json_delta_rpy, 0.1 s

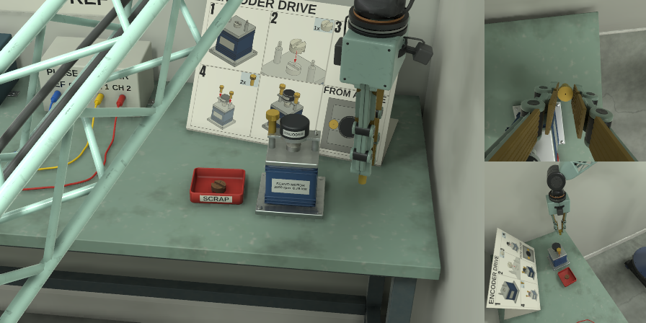R 990 -373 156, 0 0 -100, -97 23 0, 22. Base. Camera -159 -307 909, 82 10 -56, 12 -99 0

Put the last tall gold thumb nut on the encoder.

{"arm": {"position": {"x": 3.9, "y": 5.1, "z": 14.6}, "rotation": {"roll": 0.1, "pitch": 0.1, "yaw": 7.6}, "grip": 0.00}}
